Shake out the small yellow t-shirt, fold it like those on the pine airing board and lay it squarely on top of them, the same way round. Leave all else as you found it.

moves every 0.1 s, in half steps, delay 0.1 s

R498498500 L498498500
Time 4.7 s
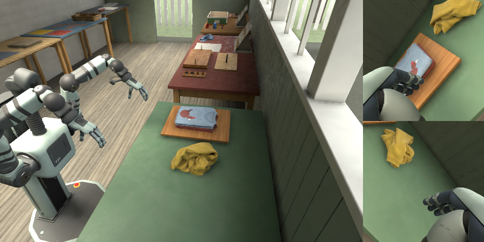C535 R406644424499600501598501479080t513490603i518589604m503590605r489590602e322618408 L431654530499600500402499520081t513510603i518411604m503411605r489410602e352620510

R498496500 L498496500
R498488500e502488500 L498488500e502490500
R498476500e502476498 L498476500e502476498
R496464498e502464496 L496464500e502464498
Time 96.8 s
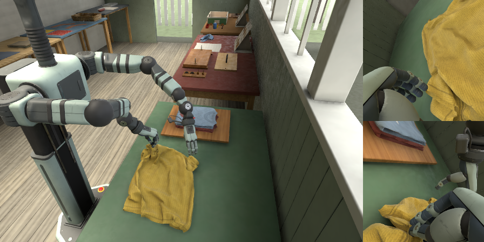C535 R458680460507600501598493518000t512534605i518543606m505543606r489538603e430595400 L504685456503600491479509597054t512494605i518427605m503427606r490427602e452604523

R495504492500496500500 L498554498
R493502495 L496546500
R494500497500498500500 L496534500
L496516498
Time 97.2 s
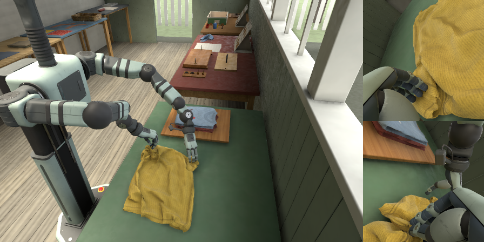C535 R458681459506600501598493520000t512534605i518543606m505543606r489538603e429595398 L504697455503600492479509597054t512494605i518427605m503427606r490427602e451612519

R498498498 L498504500
hold
L496502500
hold
Li500500501
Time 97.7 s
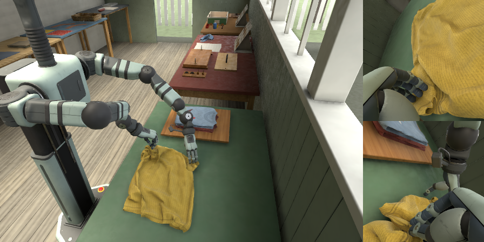C535 R458681459506600502598493521000t512534605i518543606m505543606r489538603e429595397 L504698455504600492479509597054t512494604i518427605m503427606r490427602e451613517

hold
Lm500500499
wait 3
Li500500499
hold
Lt501500500
hold
hold
Lt500498500i500503500m500502500r500502500
Lt500495500i500506500m500505500r500505500
hold
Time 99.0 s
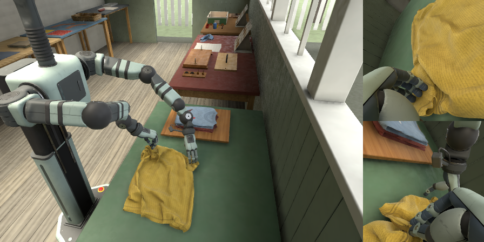C535 R458681459506600502598493521000t512534605i518543606m505542605r489538603e429595397 L504698455504600492479509597054t513494604i518428605m503427605r490427602e451613517

Lt500495500i500506500m500505500r500505500
Lt500495500i500505500m500505500r500505500
Lt500495500i500505500r500505500
Lt500495500i500505500m500504500r500505500
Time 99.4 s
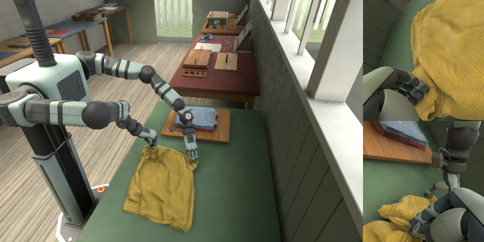C535 R458681459506600501598493521000t512534605i518543606m505542605r489538603e429595397 L504698455503600492479509597045t512491604i518434605m503433605r490433602e451613517

Lt500495500i500505500m500504500r500505500
Lt500495500m500504500r500505500
Lt500495500i500504500m500504500r500505500
Lt500495500i500505500m500504500r500505500
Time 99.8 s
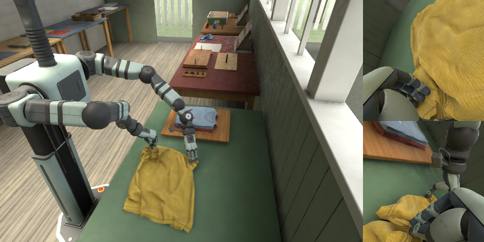C535 R458681459506600502598493521000t512534605i518543606m505542605r489538603e429595397 L504698455504600491479509597036t512487604i518438605m503438605r490439602e451613517

Lt500495500m500504500r500505500
Lt500495500i500505500m500504500r500506500
Lt500495500i500505500m500504500r500506500
Lt500495500i500505500m500504500r500506500
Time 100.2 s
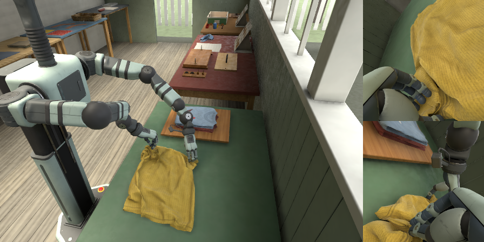C535 R458681459506600502598493521000t512534605i518543606m505542605r489538603e429595397 L504698455504600491479509597027t512481605i518441605m503442605r490445602e451613517

Lt500495500i500506500m500504500r500506500
Lt500495500i500506500m500504500r500506500
Lt500495500i500507500m500504501r500506500
Lt500495500i500508499m500505500r500506500
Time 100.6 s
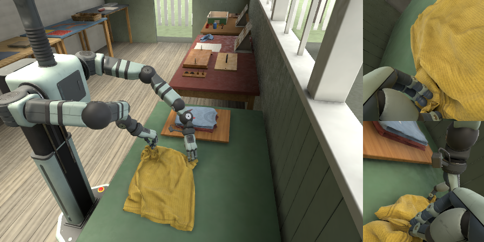C535 R458681459506600502598493521000t513534605i518543606m505542605r489538603e429595397 L504698455504600491479510597018t513476605i518445606m503446605r490453603e451613517

Lt500495500i500508499m500505500r500506500
Lt500494500i500508499m500506500r500506499
Lt500494500i500507500m500505500
Lt500494500i500508499m500506500
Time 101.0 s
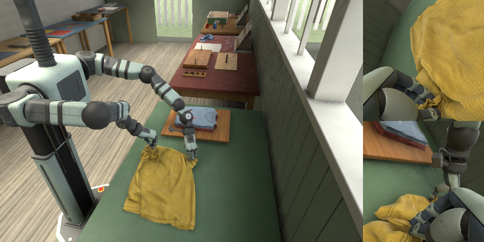C535 R458681459506600502598493521000t513534605i518542606m505542605r489538603e429595397 L504697455504600491479510597008t513472605i518451606m503452606r489460603e451613517

Lt500493499i500503498m500506499r500501500
Lt500492499i500502498m500506499
Lt500493499m500507499
Lt500488496i499509498m500503498
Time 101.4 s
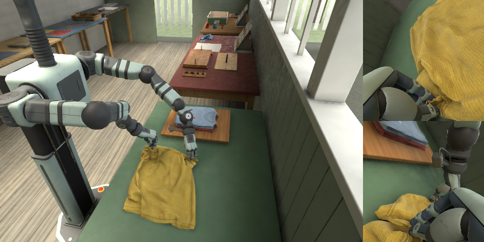C535 R458681459506600502598493521000t513534605i518542606m505542605r489538603e429595397 L504697455504600491479510597001t513468606i518453606m503456606r489462602e451613517

Lt502475488i498517494m501508495
Lt505463478i497525489m501511493
Lt506462476i498526487m501513493
hold
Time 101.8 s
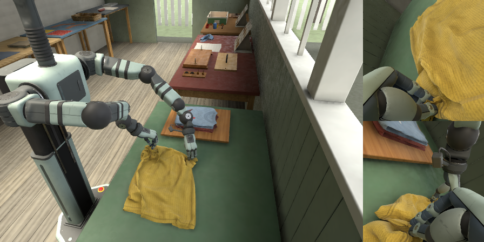C535 R458681459506600502598493521000t513534605i518542606m505542605r489538603e429595397 L504697455504600491479510597000t513466605i517454606m504457606r489462602e451613517

hold
hold
hold
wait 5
R498484496500496500500 L494484503502498502500
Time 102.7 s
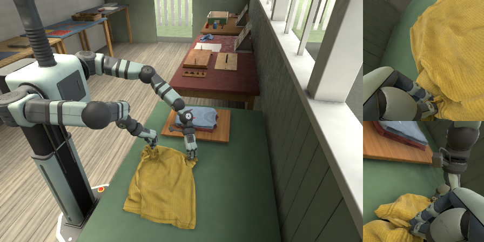C535 R458681459506600502598493521000t512536604i518542606m505543606r489538603e429595397 L504697455504600491479509597000t513465605i518455606m505457606r489462602e451613517

R497466492500492500500e493480475 L494462503502496502500
R497454486500490498500t506535478e490472465 L494444501500494502500t505463477e503468526
R496450480500488498500e488466461 L492432497498492502500
R495448474500486498500e481464450 L492426499498490500500
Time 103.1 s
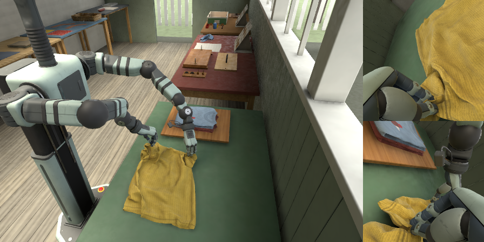C535 R458674457507600502596493527000t512537604i518542606m505543606r489538603e428591393 L503689455502600492476509597000t513465605i518455606m505457606r489462602e451608521

R492446465500484500500 L492424501498488500500
R491444455502484498500 L490422503498482500500
R493444446502482498500 L488420503498478500500
R490444441502482498500 L484422504498478498500
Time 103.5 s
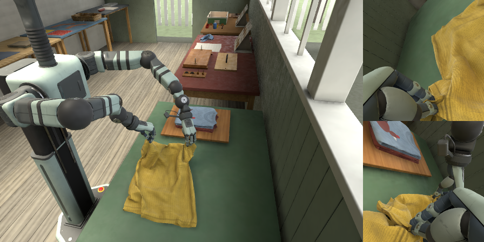C535 R457662448508600503592491538000t511537604i518542605m505543606r489538603e422582380 L502673456504599490465510593000t513465605i518455606m505457606r489462602e451598530

R492444439502480498500 L484424504496476498500
R494444440502480498500 L484424504496476498500
R496444442502480498500e430496427 L482424506496476498500e489468525
R500444446502480498500 L480426504496476498500e488468521
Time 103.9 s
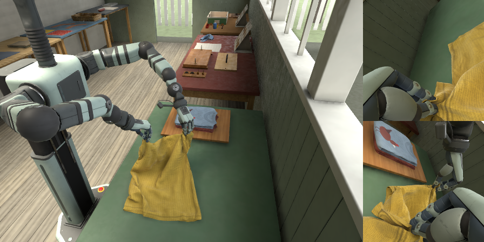C535 R456650435509599505586489551000t511537604i518542605m505544606r489538603e409577362 L499656456507599489449513585000t513465605i518455606m505457606r489462602e449589537

R503448447502480498500 L480430504498476498500e489468515
R505450451502480498500 L478434502498476498500
R505454453500482498500 L478440500498478498500
R506460457500484500500 L478448500498480498500
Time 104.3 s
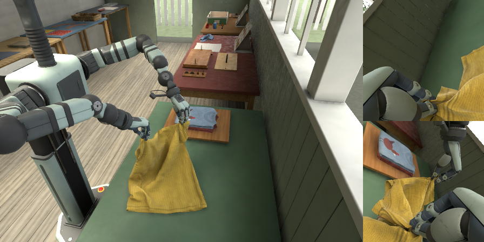C535 R457639424510599508577487563000t511538604i518542605m505544607r489538603e395576350 L495641457510599488435516574000t513465605i518455606m505457606r489462602e446582542

R506466463502486500500 L480454502500482498500
R507470469502488498500 L482460502500484500500
R506476475500490498500 L484468502500488500500
R503486486 L490482501
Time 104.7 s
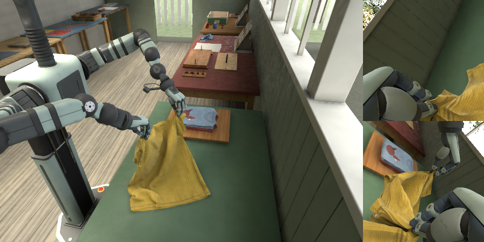C535 R459632416510599510570486570000t511538604i518541605m505545607r489538603e388576347 L492632457513599489425517565000t513464605i518455606m505457606r489462602e444575542

L496492500500498498500
hold
hold
R498498502
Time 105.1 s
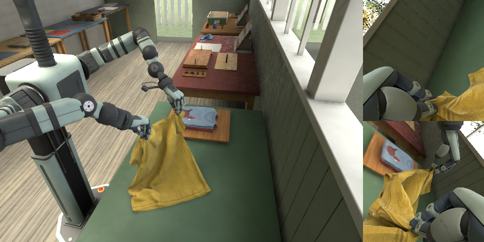C535 R459631415510599510569486571000t511538604i518541605m505545607r489538603e387575346 L491630457514598489425518563000t513464605i518455606m505457606r489462602e444573541

hold
hold
hold
hold
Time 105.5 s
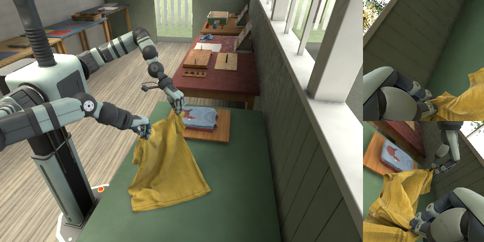C535 R459631415510599510569486571000t511538604i518541605m505545607r489538603e387575346 L491631457514598489425518563000t513464605i518455606m505457606r489462602e444573541

hold
hold
hold
hold
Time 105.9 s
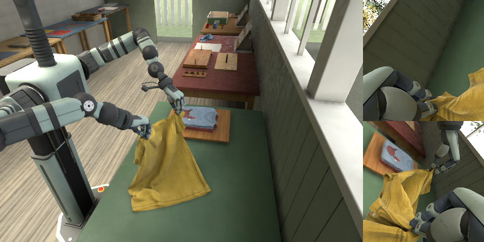C535 R459631415510599510569486571000t511538604i518541605m505545607r489538603e387575346 L491631457514598489425518563000t513464605i518455606m505457606r489462602e444573541

hold
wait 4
R499488494500496500500 L496486500500496500500
R503476486500492500500 L494474501500492500500
R506464477500490500500 L490462499500490500500
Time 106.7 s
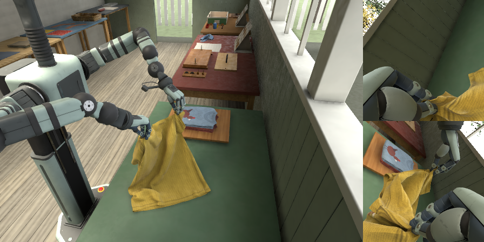C535 R459630414509599510568486572000t511538604i518541605m505545607r489538603e387575346 L491630457514598489424517562000t513464605i518455606m505457606r489462602e443573541

R508458475500490500500 L490456497500490500500
R509452473500488500500 L490450497500488500500e494476484
R509446473500486498500 L490444497500486500500e494472481
R511440473500484498500 L490438499500484500500e490464479
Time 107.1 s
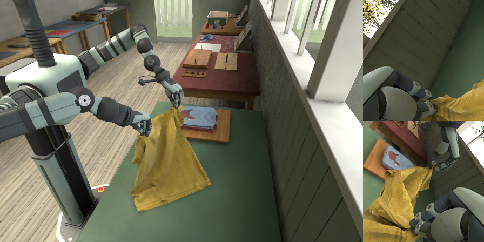C535 R461621409508599511562486577000t511538604i518541605m505545607r489538603e385572346 L489621456514598490419517556000t513464605i518455606m505457606r489462602e442567538

R511436473498484500500 L488434499500484500500
R511432475498484500500 L486432499500484500500
R510430477500484500500 L486430501500484498500
R510430477500486500500 L488430501500484498500
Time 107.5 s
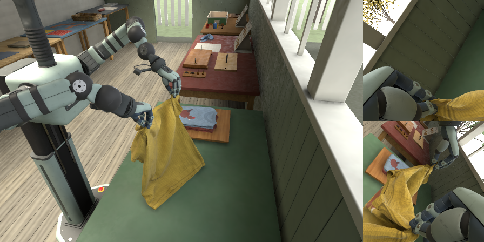C535 R464608402508599512553486584000t511538604i518540605m505545607r489538603e386566349 L487607455515598492413517546000t513464605i518455606m505458606r489462602e439558534

R510428479502488498500 L488430501500486498500e468450477
R508430483502490498500 L488432501500488498500e458444478
R507434485502490500500 L486436503500488498500e454444481
R507438489502490500500 L488442505500490498500e458454482
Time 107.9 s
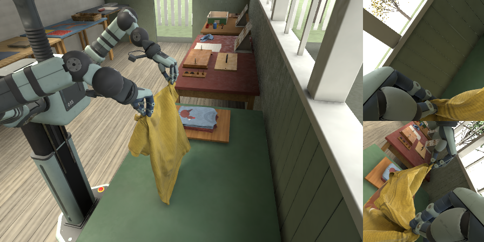C535 R467593397507599514544484588000t510539603i518540605m505545607r489538603e388559355 L485592455517598493409519537000t513464605i518455606m505458606r489462602e432547529

R507444491500492498500 L490448503500492496500e468468483
R505452493500492498500 L492456503500492498500e478480484
R502460496 L494464503500492498500e480482486
R500478500500498500500 L494480503e487488491
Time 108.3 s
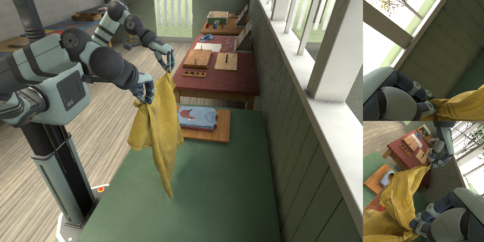C535 R469581395507599516538483591000t509540603i518539605m505547608r489538603e391551363 L483581456519598494407520530000t513464605i518455606m505458606r489462602e424539526

R498492502 L496492502e496496498
Rt509530480
Rm499482490
hold
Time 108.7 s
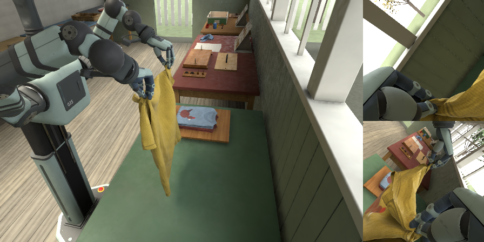C535 R469578395507599516537483591000t508541602i518539604m505548608r489538603e391549365 L483578456520598494406521528000t513464605i518455606m505458606r489462602e422537525

hold
R496500504
R497500506 L496500504
hold
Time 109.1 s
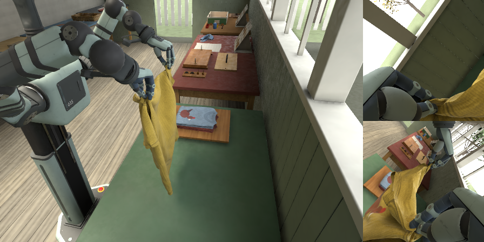C535 R469578395507599516537483591000t508541602i518538604m505548608r489538603e391550365 L483578456520598494406521528000t513464605i518455606m505458606r489462602e422537525

L498498504498500500500
hold
hold
hold
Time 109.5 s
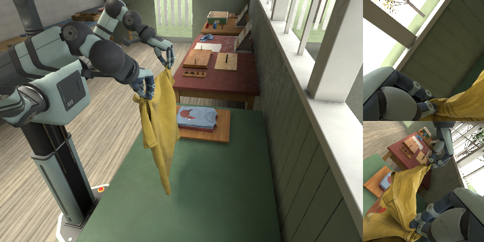C535 R469578395507599516537483591000t508541602i518538604m505548608r489538603e391550365 L483578456520598494406521528000t513464605i518455606m505458606r489462602e422537525

hold
hold
hold
hold
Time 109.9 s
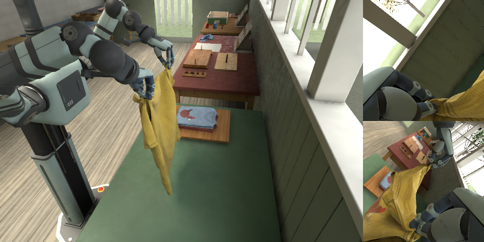C535 R469578395507599516537483591000t508541602i518538604m505548608r489538603e391550365 L483578456520598494406521528000t513464605i518455606m505458606r489462602e422537525

hold
hold
hold
hold
hold
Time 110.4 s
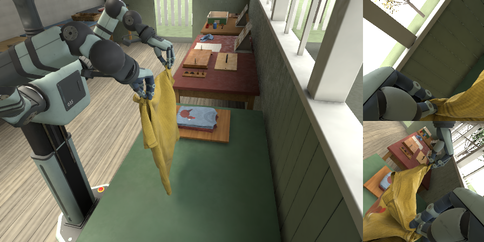C535 R469578395507599516537483591000t508541602i518538604m505548608r489538603e391550365 L483578456520598494406521528000t513464605i518455606m505458606r489462602e422537525

hold
R498498496 L499498508500500498500
R497498492 L499498514500500496500
R497498492 L500500516498500496500
R497498492 L499500514498500496500
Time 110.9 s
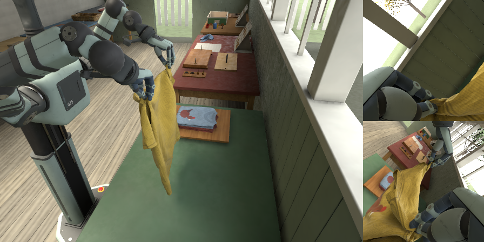C535 R469578394507599516537483591000t508541602i518538604m505548608r489538603e391549365 L483578457521597493407522528000t513464605i518455606m505458606r489462602e422538527

R498498496 L499498510
L499498506500500498500
R498500500
hold
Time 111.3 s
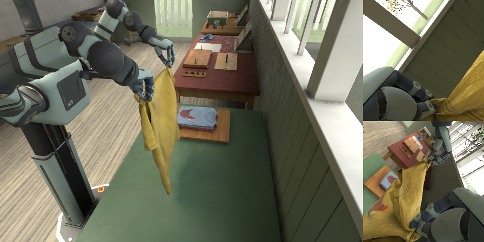C535 R469578393507599516537483591000t508541602i518538604m505548608r489538603e391549365 L484578459523597493407524528000t513464605i518455606m505458606r489462602e422538529

L496498500
hold
hold
L496498502
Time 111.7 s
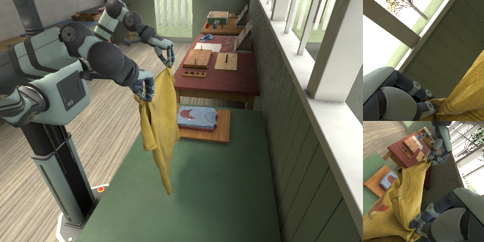C535 R469578392507599516537483591000t508541602i518538604m505548608r489538603e391549365 L484578459523597493407524528000t513464605i518455606m505458606r489462602e422538529

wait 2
R508478501499500492500 L510478499499500492500
R520460498499500486500 L520460496497500486500
R514468499497500490500 L514468499497500490500
R498494502498500498500 L498494504500500498500
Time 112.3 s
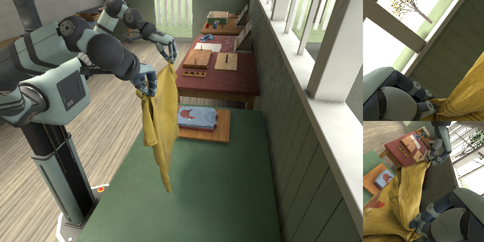C535 R472573392512598515536481591000t508541602i518539604m505548608r489538603e392548367 L487573458529595491409530528000t513464605i518455606m505458606r489462602e421537528

R475540509503500514500e502518484 L475538509503500514500
R455572511507500525500 L455572511505500526500
R464556506504500520500 L467556507504500520500
R488512501501500506500 L490512501501500506500
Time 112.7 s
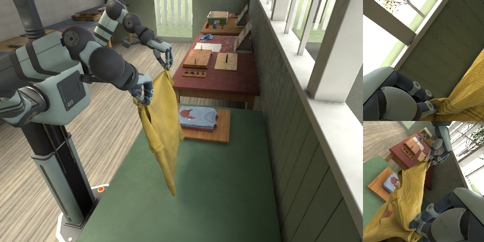C535 R467583393501598517538484591000t508541602i518538604m505548608r489538603e392551364 L481583459518598494406519529000t513464605i518455606m505458606r489462602e422538529

R520458498497500486500 L520458498497500486500
R538422498495500472500 L538424496495500472500
R526440501496500478500 L528442499496500478500
R504486502497500494500 L506484501497500494500
